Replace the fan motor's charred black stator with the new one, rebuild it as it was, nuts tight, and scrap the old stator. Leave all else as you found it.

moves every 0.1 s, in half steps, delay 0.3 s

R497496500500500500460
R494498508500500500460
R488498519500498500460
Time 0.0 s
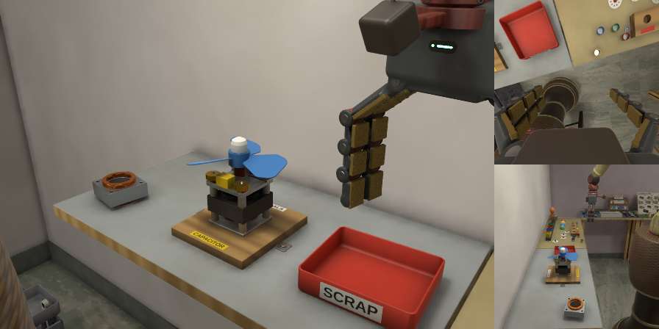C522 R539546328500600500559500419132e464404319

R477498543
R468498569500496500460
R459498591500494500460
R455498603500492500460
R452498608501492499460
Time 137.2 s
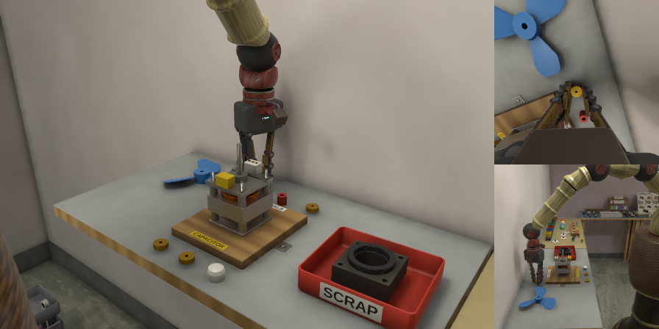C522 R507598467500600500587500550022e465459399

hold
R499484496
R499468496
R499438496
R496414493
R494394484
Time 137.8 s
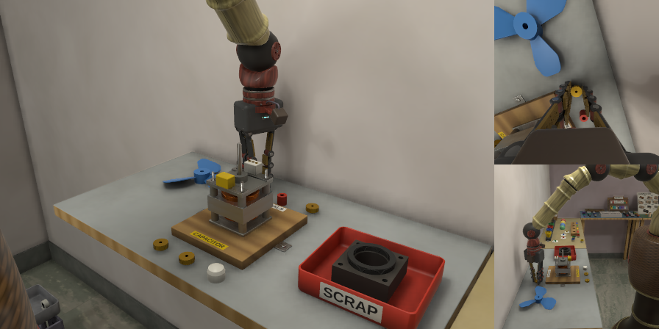C522 R507597466500600500587500550022e464459398

R489390473
R482396454
R476410435
R467436413
R462462405
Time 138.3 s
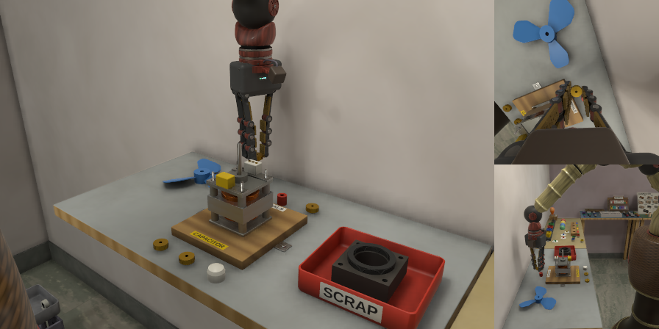C522 R505575463501600501587499550022e461443392

R466490415
R476504435
R486516464
R495516486
R499508496
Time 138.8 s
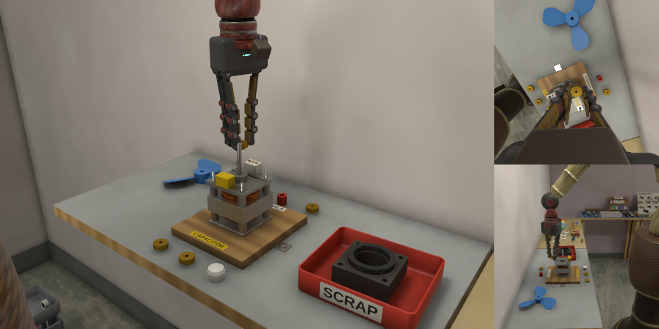C522 R497564443501600501587499550022e454424379

R499500496
hold
hold
hold
hold
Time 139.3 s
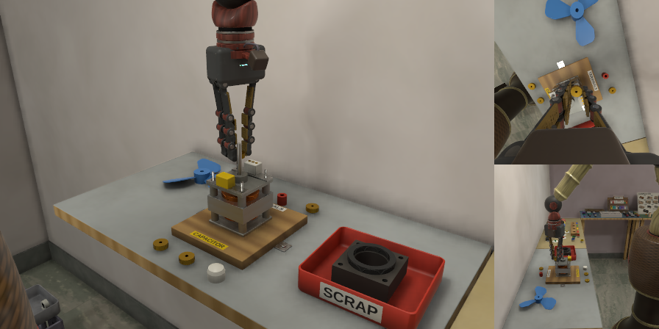C522 R496567440500600500587500550022e454424378

R499498499
R499500499
R500504497
R500506497
R500508497
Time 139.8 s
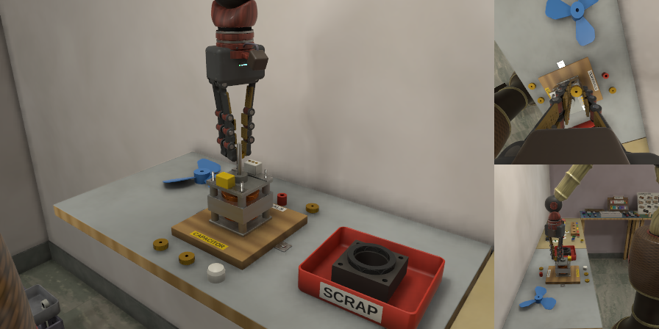C522 R496567440500600500587500550022e454424378

R500508497
R499508496
R500506497
R499506499
R499504499
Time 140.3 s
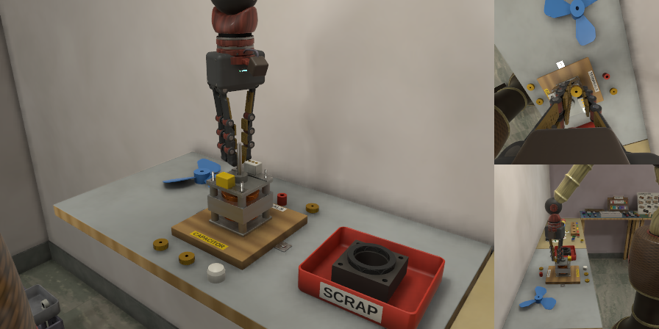C522 R496570440500600500587500550022e455426379

hold
R500496497
hold
hold
hold
hold
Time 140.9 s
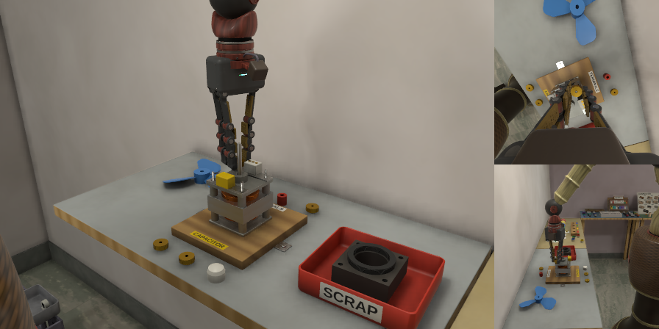C522 R496571440500600500587500550022e455427379

hold
R500496497500500500513
hold
hold
hold
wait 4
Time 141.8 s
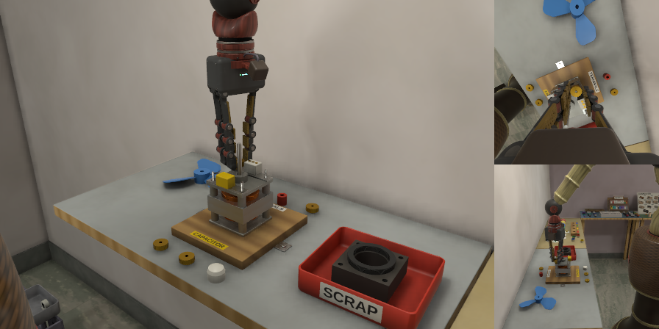C522 R496571440500600500587500550030e455427379

R497486497
R497470497
R501442499
R506422497500498500500
R514412498500492500500
R526422498500484500500
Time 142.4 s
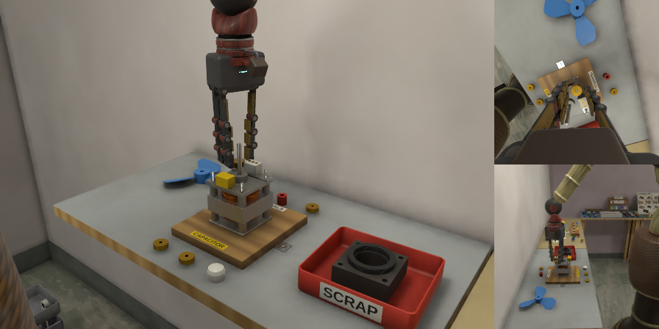C522 R496569440500600500587500550035e455425378

R542458502501476501500
R556498506500470500500
R566544505499466501500
R568570506500462500500
R566586502500462500500
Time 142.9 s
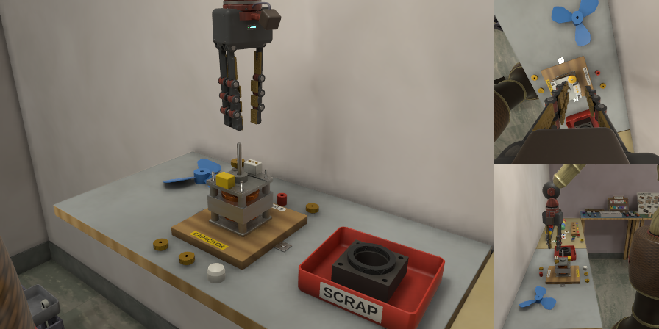C522 R501552441500600501582499558035e453418373

R562588503501464499500
R562590503501466499500
R561590504501466499500
R558582504503468497500
R551572503503472497500
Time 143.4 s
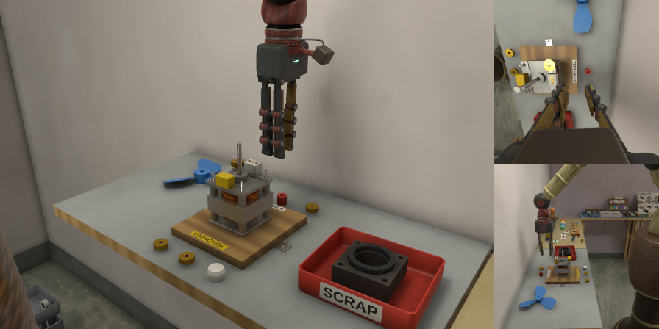C522 R518569443499600499560501580035e466433380

R535552500501478499500
R523532498501486499500
R510512499
hold
hold
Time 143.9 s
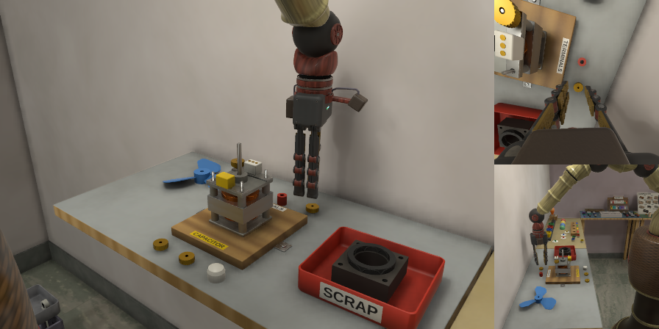C522 R531589444499600499537501593035e477451385

hold
hold
R500504497
R499512499
R497522497
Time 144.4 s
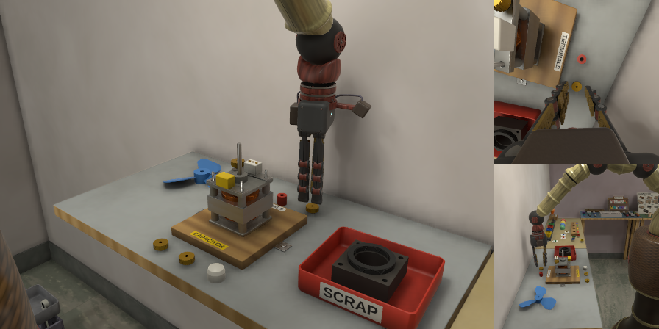C522 R533591444500600500535500594035e478453385

R499524499
R500522497
R500516497
R499508496
hold
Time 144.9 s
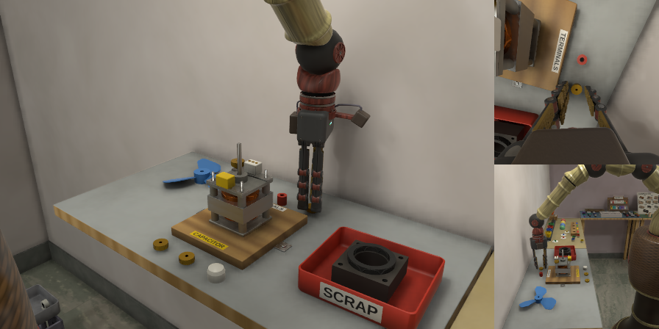C522 R533596445500600500535500594035e479456386

hold
R499496499500500500482
R499496499
hold
hold
hold
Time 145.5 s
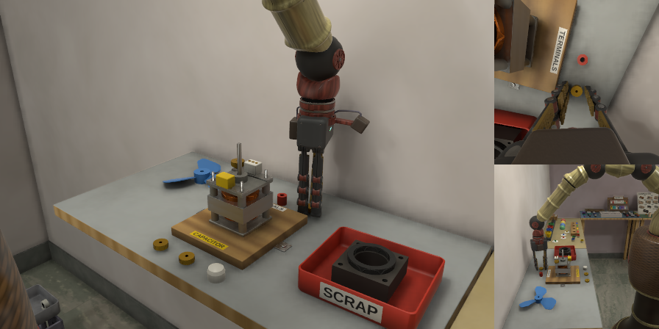C522 R533598444500600500535500594035e479458386

hold
hold
hold
hold
R499496496500500500492
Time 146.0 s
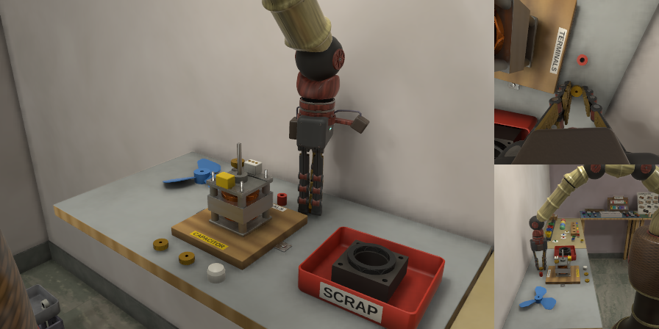C522 R533598445500600500535500594023e479458387

hold
hold
hold
hold
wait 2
R499484499
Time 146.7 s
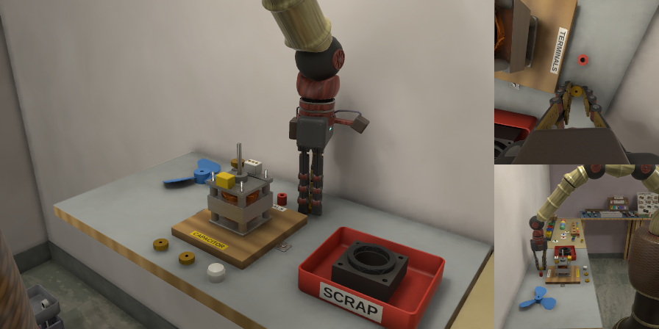C522 R533598444500600500535500594023e479458386

R499468499
R497438497
R493416493
R488396489
R475390482
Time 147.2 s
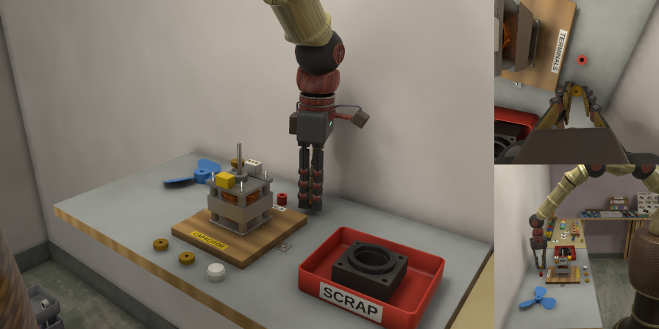C522 R533594445500600500535500594022e479456386

R460396471
R444410462
R425438450
R416462443
R425488450
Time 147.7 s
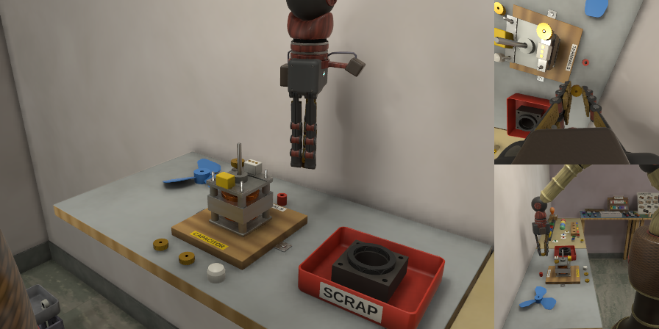C522 R526570441501600500535499594022e472437380

R444504462
R469516477
R489518491
hold
hold
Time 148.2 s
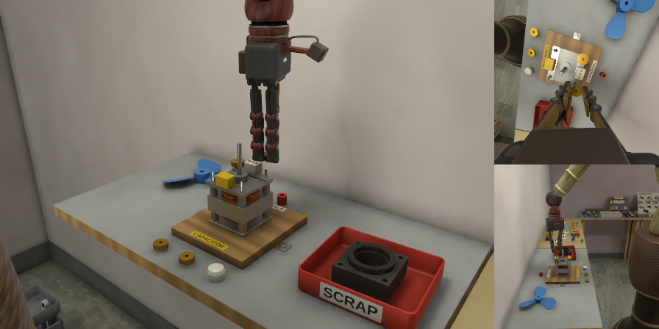C522 R509565430500600500535500594022e461423372

R499494496
hold
hold
hold
hold
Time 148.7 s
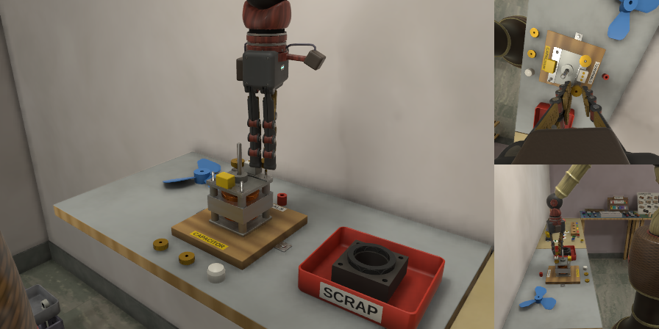C522 R509567429500600500535500594022e461424372

hold
R500498497
R500502497
R500506497
R497508497
R497508497501500499500
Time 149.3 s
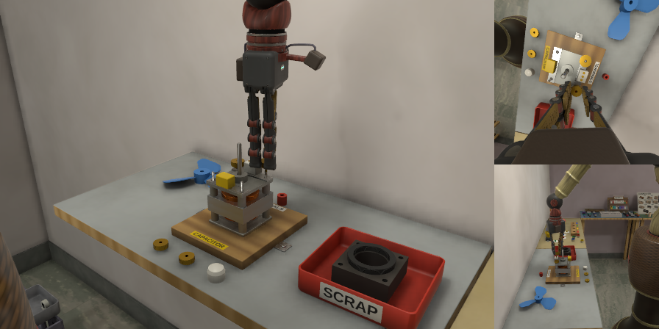C522 R509567430500600500535500594022e461424372

R499506496
R500506497
R500506497
R500506497
R500502497
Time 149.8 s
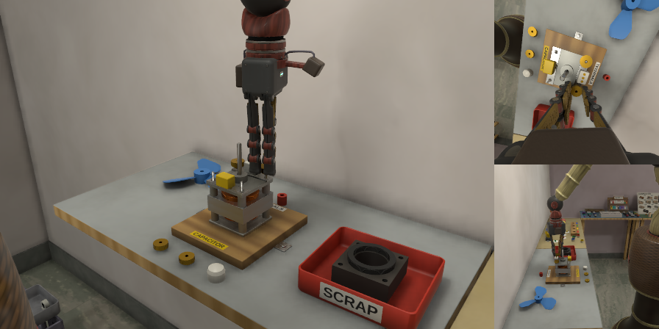C522 R509570429500600500535500594022e461425373

hold
hold
R500500497500500500513
hold
hold
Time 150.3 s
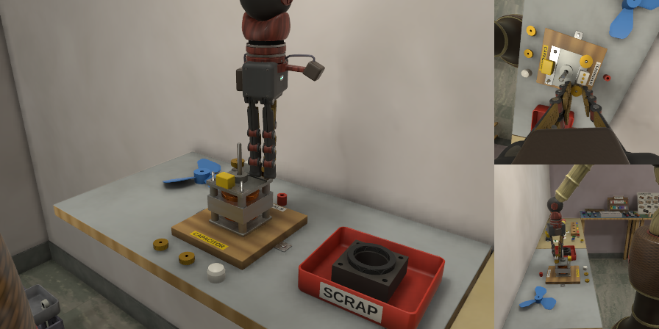C522 R509571430500600500535500594022e462426373

hold
hold
hold
hold
hold
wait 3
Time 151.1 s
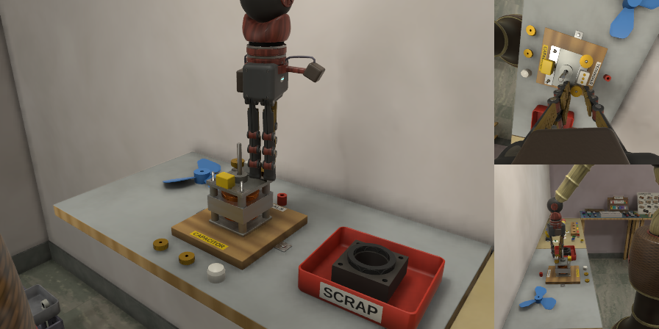C522 R509572430500600500535500594032e462427374

hold
hold
R497484497
R497468497
R493440493
R487420485
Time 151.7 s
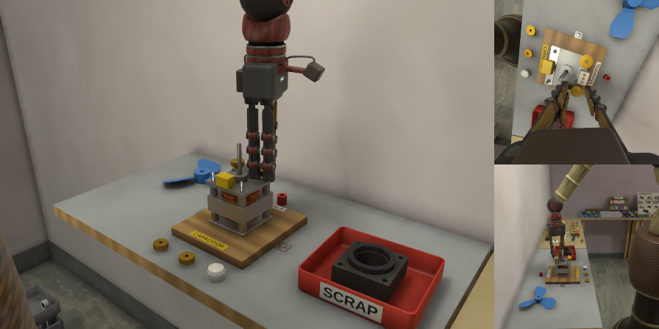C522 R509572430500600500535500594035e462426374

R470412473
R451422458
R432456443
R420490432
R414526429
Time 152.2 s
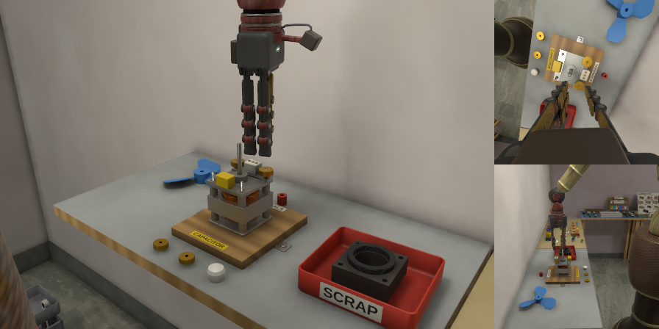C522 R506558427501600500535499594035e456417367

R421544434
R429566440
R440580449500498503500
R454594461
R466600471
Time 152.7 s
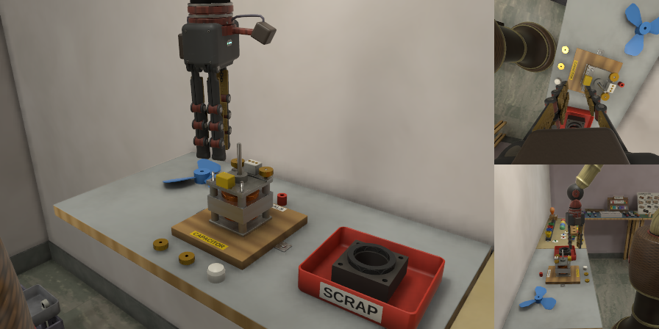C522 R487557412501600501535499594035e445408358

R478600479
R487588485
R493564493
R496540496
R499516499
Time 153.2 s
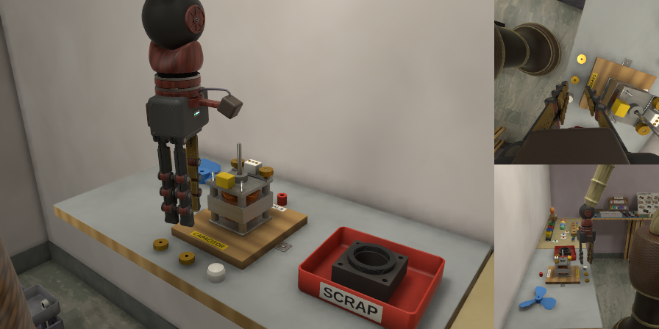C522 R477581403500600500534500594035e449418365

hold
hold
hold
hold
R500504497
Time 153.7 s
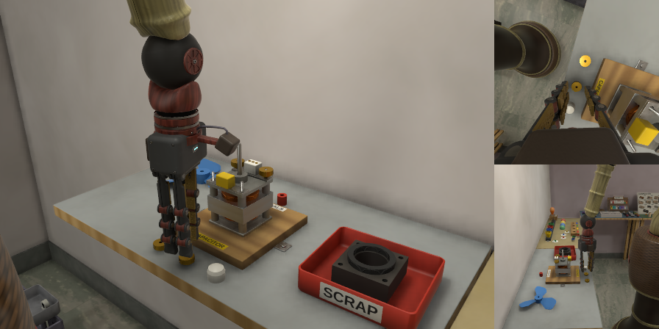C522 R476592403500600500534500594035e453426370

R500512497
R497522497
R499524499
R497524497
R500516497
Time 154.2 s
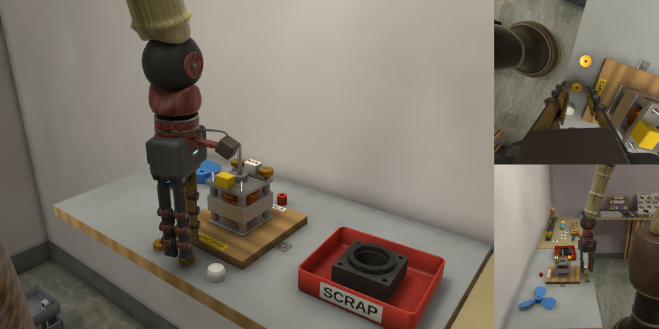C522 R476593403500600500534500594035e453427371

R500506497
R500500497
hold
R500498497500500500482
hold
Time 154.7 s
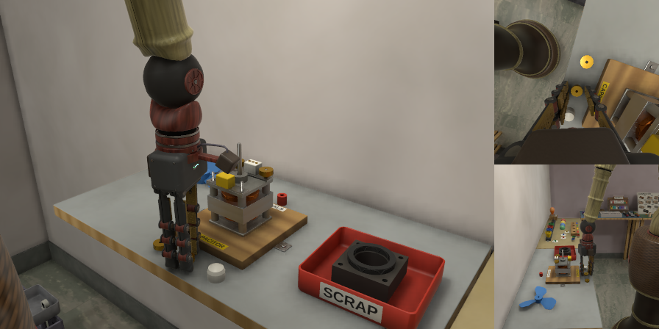C522 R476598403500600500534500594035e455431373

hold
R499496499
hold
hold
hold
hold
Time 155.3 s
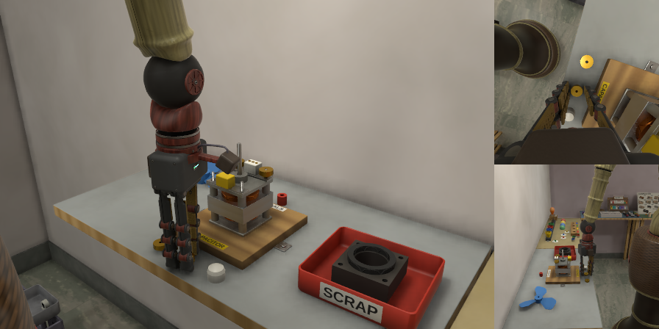C522 R476598403500600500534500594030e455431373

hold
R500496497500500500492
hold
hold
hold
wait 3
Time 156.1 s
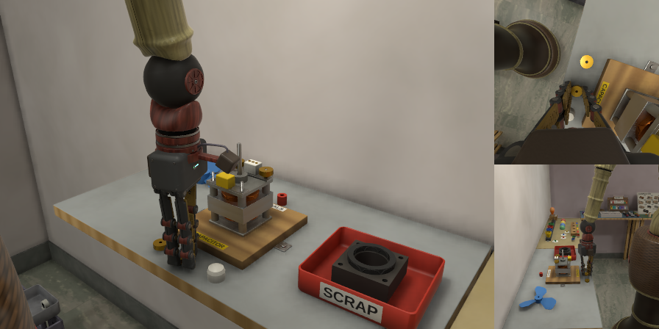C522 R476598403500600500534500594023e455431373

R500484497
R500468497
R501438499
R503414500
R508394503
R517388509
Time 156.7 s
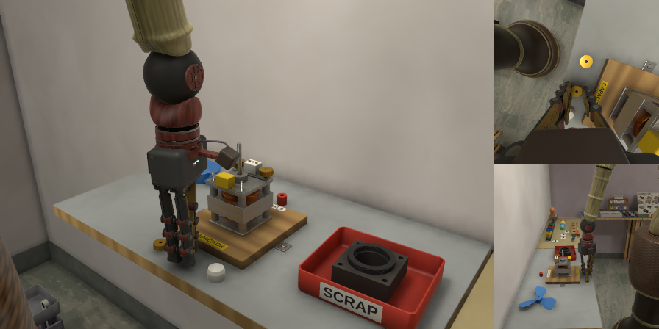C522 R476596403500600500534500594022e454429372

R533392519
R551404529
R573434542
R585466550
R580496546
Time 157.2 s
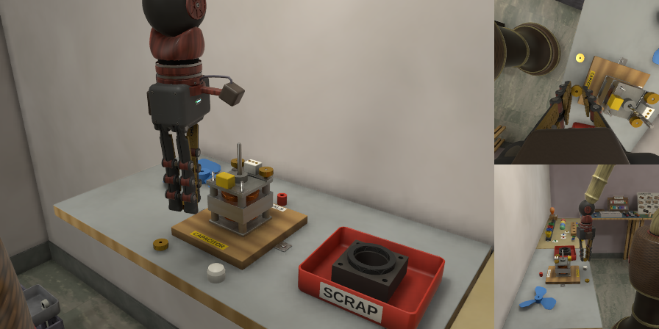C522 R479572405500600501534499594022e447413361

R561512534
R532516517
R510516505
hold
hold
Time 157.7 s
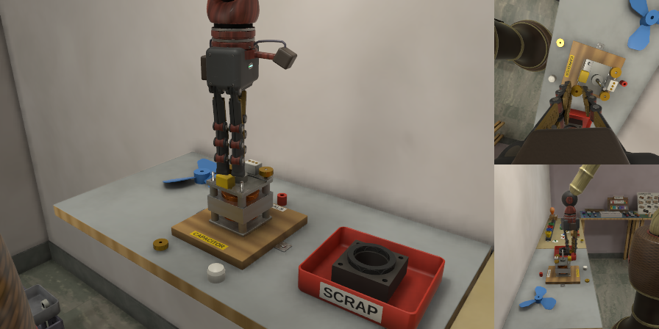C522 R497565416499600499534501594022e454415364

R500498497
hold
R500498497
hold
hold
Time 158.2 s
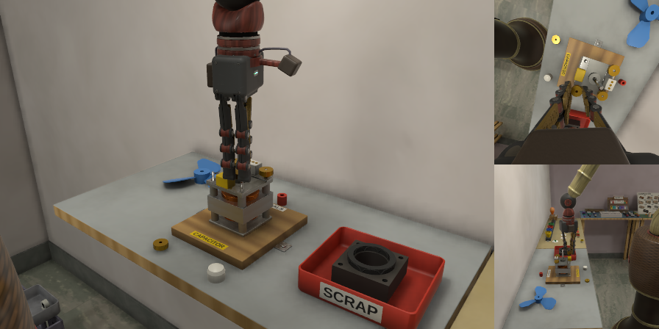C522 R498567417500600500534500594022e455417365

R500500497
R500504497
R500508497
R500508497
R500508497501500499500
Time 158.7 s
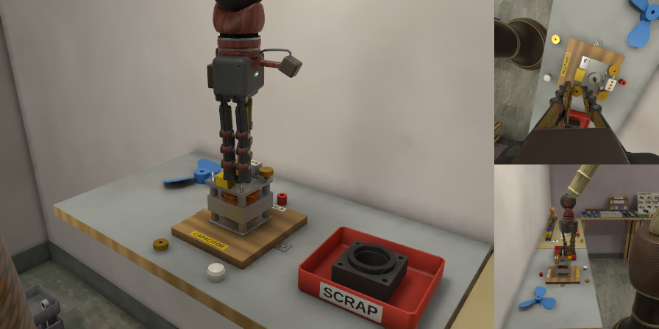C522 R498568417500600500534500594022e455417365

R499506499
R497506497
R499506496
R500504497
R500502497
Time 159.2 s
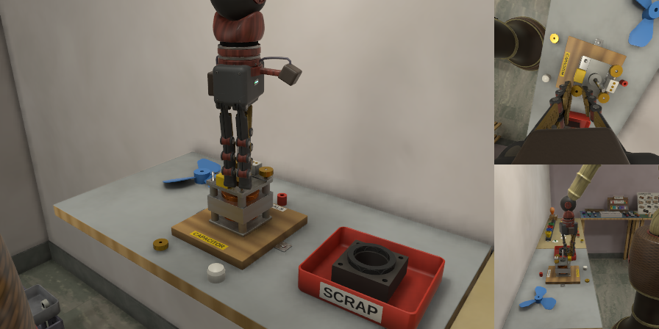C522 R498571417500600500534500594022e456419366

hold
hold
R500500497500500500512
hold
hold
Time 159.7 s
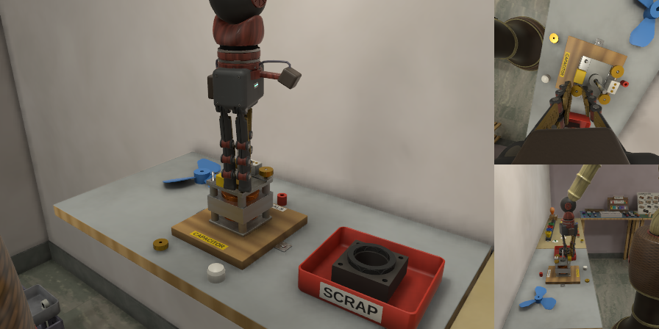C522 R498572417500600500534500594022e457420367

hold
hold
hold
hold
hold
hold
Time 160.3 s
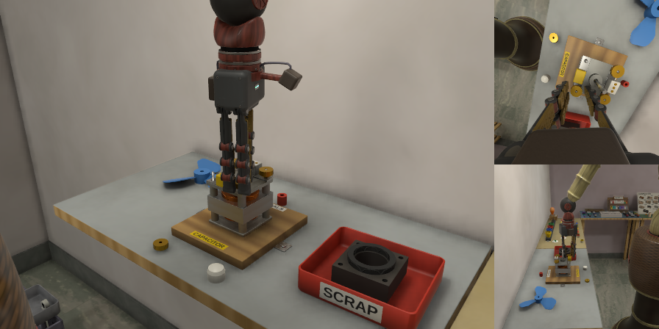C522 R499572417500600500534500594035e457420367

R500482497
R499466496
R497440497500502500500
R490426495500504500500
R475434496500514500500
R454464491500526500500
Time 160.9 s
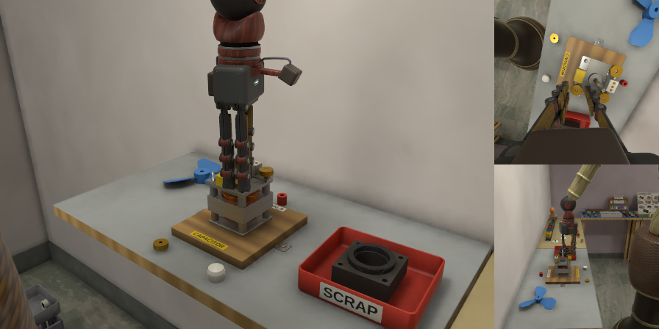C522 R499569417500600500534500594035e456418366

R432506491500540500500
R416538490500548500500
R403558488499554501500
R403562488501554501500
R410568487501552501500
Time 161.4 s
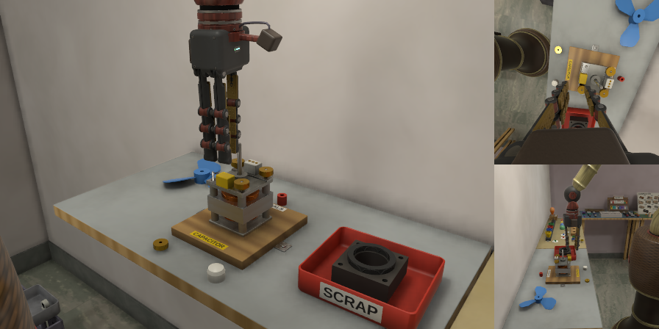C522 R490559416501600501550499587034e448410360

R420576486501546501500
R444586492501534501500
R468588494501520501500
R487568495
R497542497
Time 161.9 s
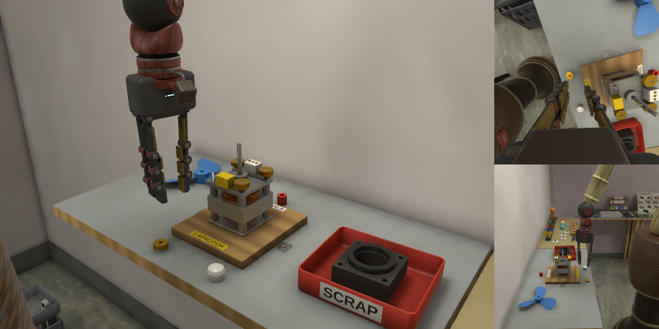C522 R468576414501600500582499557035e442416368

R499516496
R499504496500500500500
hold
hold
hold
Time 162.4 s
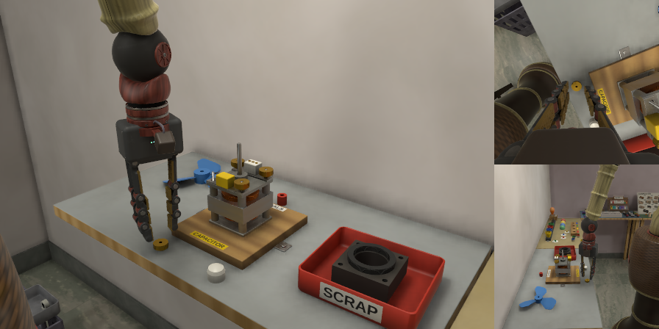C522 R463591413500600500587500549035e444426376

hold
R500504500
R500512500
R499522499
R500526497
